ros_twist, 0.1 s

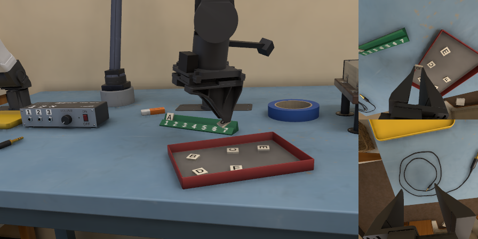R 399 -294 118, -7 0 -100, -5 100 0, 75. L 348 364 62, -7 -15 -99, 75 64 -16, 17. Camera 936 436 226, -93 -25 -27, -24 97 -7

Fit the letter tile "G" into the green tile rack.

right_twist: {linear: {x: 0.000, y: 0.000, z: 0.000}, angular: {x: 0.00, y: 0.00, z: 0.00}}
right_gripper: {position: 0.075}
left_twist: {linear: {x: -0.138, y: -0.022, z: 0.024}, angular: {x: 0.70, y: 0.60, z: 0.84}}
left_gripper: {position: 0.014}
